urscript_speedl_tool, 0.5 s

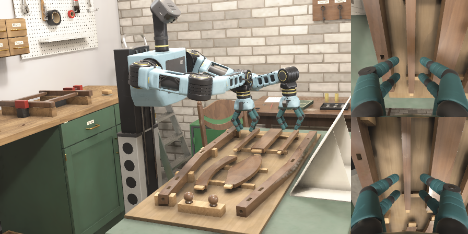R 271 503 1942, 4 100 0, 90 -3 -44, 38, tips 19 -27 131, 19 27 131, -19 27 131, -19 -27 131. L 460 504 1921, 3 100 -1, -89 3 46, 38, tips 19 27 131, 19 -27 131, -19 -27 131, -19 27 131. Base. Camera 599, -2 22 98, 100 7 0

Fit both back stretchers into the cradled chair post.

speedl(in_tool([0.001, -0.002, -0.001, 0.01, -0.01, 0.00]), a=5) # right
rq_move(169) # right
set_thumb([0.000, 0.000, 0.000]) # right
set_index([0.000, 0.000, 0.000]) # right
set_middle([0.000, 0.000, 0.000]) # right
set_ring([0.000, 0.000, 0.000]) # right
speedl(in_tool([0.001, 0.002, 0.000, -0.01, 0.00, -0.01]), a=5) # left
rq_move(169) # left
set_thumb([0.000, 0.000, 0.000]) # left
set_index([0.000, 0.000, 0.000]) # left
set_middle([0.000, 0.000, 0.000]) # left
set_ring([0.000, 0.000, 0.000]) # left
set_base([0.000, 0.000, 0.000])
